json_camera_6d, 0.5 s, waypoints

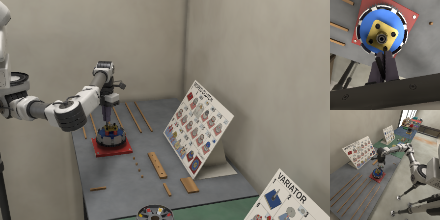R -251 37 1782, -2 92 40, 80 26 -54, 4. Base. Camera 903, 3 -92 -40
{"arm": {"position": [-0.251, 0.037, 1.782], "rotation": [0.599, -0.304, 0.741, 0.801, 0.256, -0.542], "gripper": 0.004}, "base": [0.000, 0.000, 0.000]}

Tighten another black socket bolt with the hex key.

{"arm": {"position": [-0.253, 0.037, 1.782], "rotation": [-0.511, -0.356, 0.783, 0.859, -0.185, 0.476], "gripper": 0.000}, "base": [0.001, 0.000, 0.000]}
